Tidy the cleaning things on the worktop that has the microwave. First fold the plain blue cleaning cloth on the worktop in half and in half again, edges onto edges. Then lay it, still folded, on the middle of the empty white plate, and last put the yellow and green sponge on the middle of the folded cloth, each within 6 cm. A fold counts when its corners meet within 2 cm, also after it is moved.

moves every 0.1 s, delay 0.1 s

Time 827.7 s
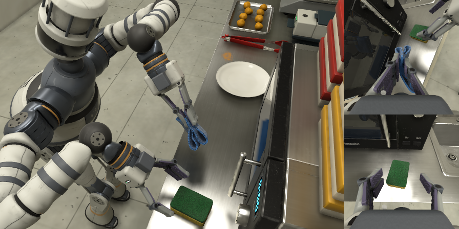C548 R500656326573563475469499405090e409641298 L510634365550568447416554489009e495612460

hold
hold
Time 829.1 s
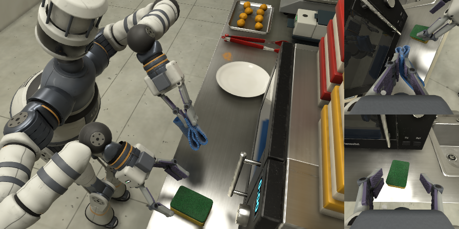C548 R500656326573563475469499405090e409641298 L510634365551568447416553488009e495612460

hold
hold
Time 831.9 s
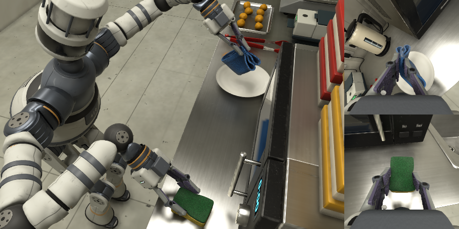C548 R507668327568563463453499412052e421642300 L559634444567564462426553459009e491630517

R496487505 L530499550499493499500
R493474509 L528501546500494499500
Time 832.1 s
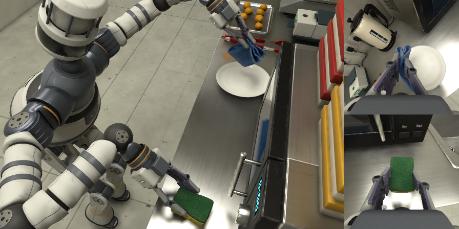C548 R506666328568563463453499412052e421641301 L565633454569563465428553456009e489632520

R491465512500499500500 L518512529501495498500e496511509
R492466515500498500500 L505524507504497497500e497513508
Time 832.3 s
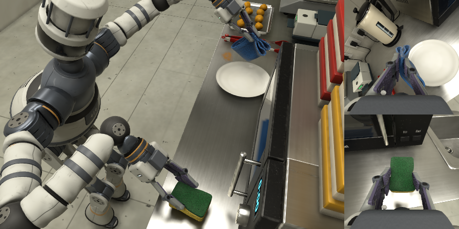C548 R505659330568563463454499411052e422638301 L570635461570563467430554454009e488633521

R500475525500493500500 L493529485511499494500e501508502
R509485538500487500500 L486528471518500491500e507502493
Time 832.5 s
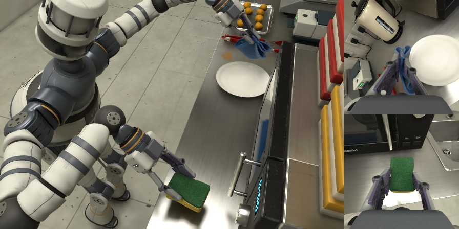C548 R504654334570563466457499410052e423635303 L569641460573562471432559456009e488635522

R514491545500483500500 L482528464522500488500
R515493547500482500500 L482532464523500488500
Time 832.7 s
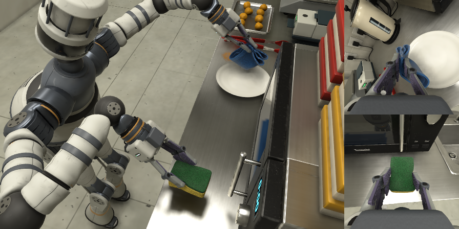C548 R507652343573563474467499406052e427633305 L565646453578560480437570465009e490635520

R514492547500482500500e521494512 L483532467522500489500
R514492548500482500500e522496512 L484534470521500490500
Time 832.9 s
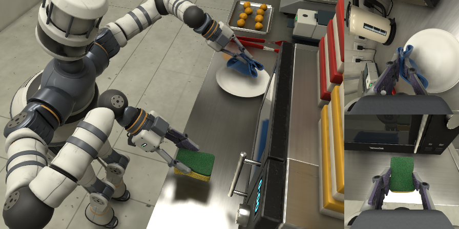C548 R510650352575563482478498402052e431631307 L562652446582556489443579476009e494634515

R515493548500481500500 L486533473518501491500e519502471
R515492548500481499500 L488529476516501492500e518503471
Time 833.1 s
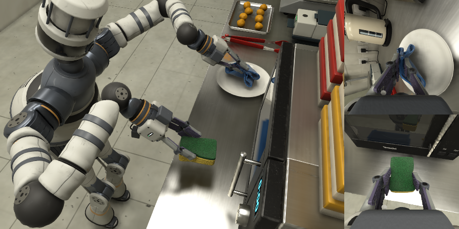C548 R512649361577563491490498400052e436630310 L559659441586551496449585487009e497634510

R514494547501482500500 L491526482513501495500e515505475
R513492545501483499500 L494517487509500495521e510503480
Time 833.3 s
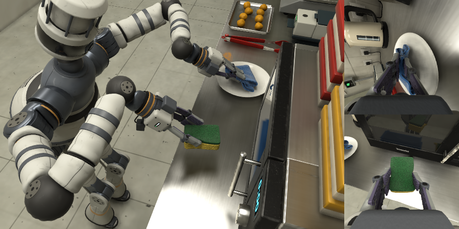C548 R515648370577564500502498400052e440630313 L557664437588547500453588495009e500635504

R509494530501488499500 L496510493505500497500
R504497513500494499500 L498504497502500499500
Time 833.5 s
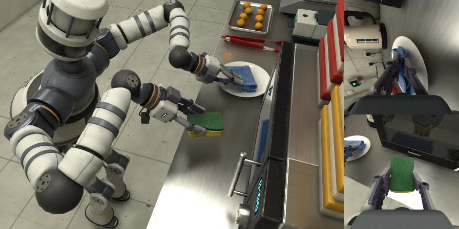C548 R517647378577564508511498401052e444630315 L556667435589545502455589498009e502636501

hold
hold
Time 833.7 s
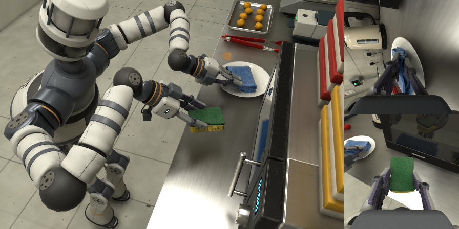C548 R518646378577563509513498401052e444630316 L556667435589545502455589499016e502636501

hold
R500500500
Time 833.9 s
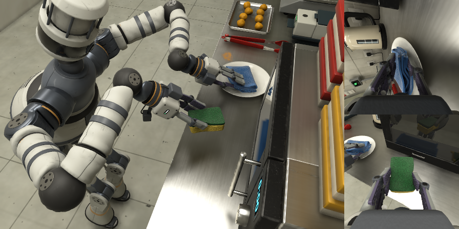C548 R518646378577563509513498401052e444630315 L556667435589545502455589499030e502636501

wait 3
L491492500
R502500503 L482483501500500500503
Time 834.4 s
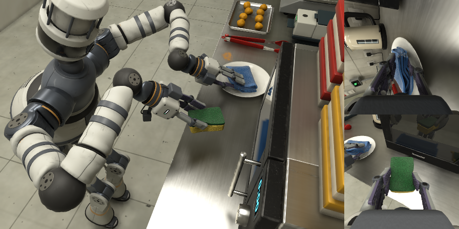C548 R518646378577563509513498401052e444630315 L556667435589545502455589499030e501635501

R511500518500498500500 L479477508500500502500
R521501535500496500500 L484478519500500506508
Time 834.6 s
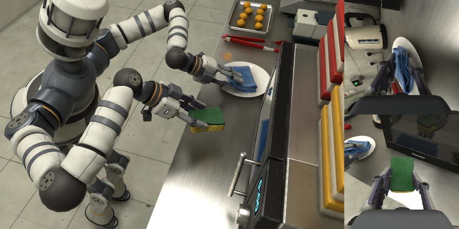C548 R518646379577563509513498401052e446629317 L551663435589545502455589499030e500633503

R528502546500494500500 L492478535500500510500
R529501549500494500500 L497477545500500513505e477499538
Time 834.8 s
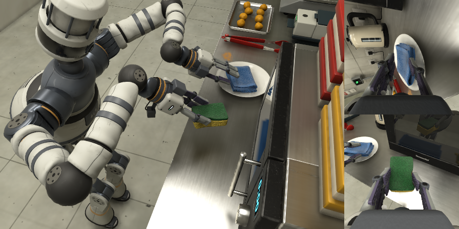C548 R523647386576563511516498401052e451628323 L549658440587549502451587499038e497631508

R528501548500494499500e528498539 L500476551499499514500
R529500549500494499500 L501477552499499515506
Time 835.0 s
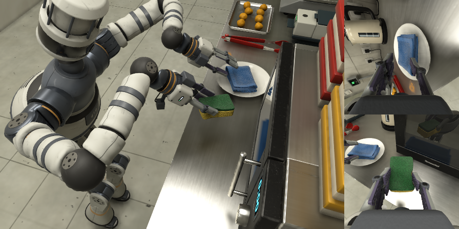C548 R529647395576564514520498402052e457626331 L548654449582557501443582499043e492631516

R529503549501494499500 L501479553500500515500
R529500548501494499500e522502544 L500476552500500515506
